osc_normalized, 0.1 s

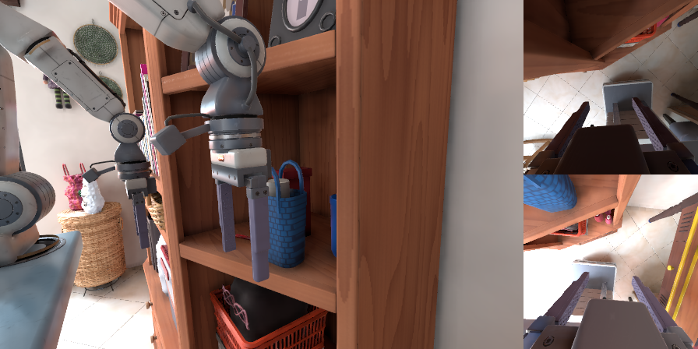R 583 -178 119, 0 0 -100, 0 -100 0, 80. L 489 165 53, 0 0 -100, 0 -100 0, 80. Camera 453 -460 272, 50 85 -16, 86 -51 -5

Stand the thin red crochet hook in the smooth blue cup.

[0.001, -0.001, -0.061, 0.000, 0.000, 0.000, -1.00, 0.000, 0.000, -0.061, 0.000, 0.000, 0.000, -1.00]
